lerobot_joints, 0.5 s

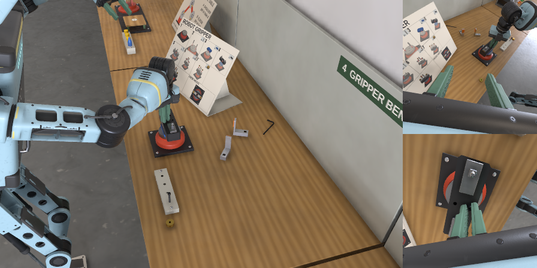R joints 83 3 -68 64 -118 97 116, 541 -3 119, 0 1 -100, -88 -48 -1, 8. L joints 60 83 -28 100 -54 67 -45, 467 394 369, 44 -69 -57, -84 -54 0, 60. Torso joints 490. Base. Camera 345 -1103 938, 23 75 -63, 96 -29 1
{"right_j1.pos": 82.6, "right_j2.pos": 2.8, "right_j3.pos": -67.7, "right_j4.pos": 63.8, "right_j5.pos": -118.4, "right_j6.pos": 97.4, "right_j7.pos": 116.0, "right_grip.pos": 7, "left_j1.pos": 59.6, "left_j2.pos": 83.0, "left_j3.pos": -27.6, "left_j4.pos": 100.5, "left_j5.pos": -54.3, "left_j6.pos": 67.3, "left_j7.pos": -44.7, "left_grip.pos": 54, "t1.pos": 489.6, "forward.pos": 0.0, "left.pos": 0.0, "turn_left.pos": 0.0}

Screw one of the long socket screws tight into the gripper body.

{"right_j1.pos": 79.8, "right_j2.pos": 1.3, "right_j3.pos": -62.3, "right_j4.pos": 63.7, "right_j5.pos": -124.1, "right_j6.pos": 100.7, "right_j7.pos": 165.2, "right_grip.pos": 0, "left_j1.pos": 59.5, "left_j2.pos": 83.0, "left_j3.pos": -27.6, "left_j4.pos": 100.6, "left_j5.pos": -54.3, "left_j6.pos": 67.2, "left_j7.pos": -44.6, "left_grip.pos": 54, "t1.pos": 489.7, "forward.pos": 0.0, "left.pos": 0.0, "turn_left.pos": 0.0}
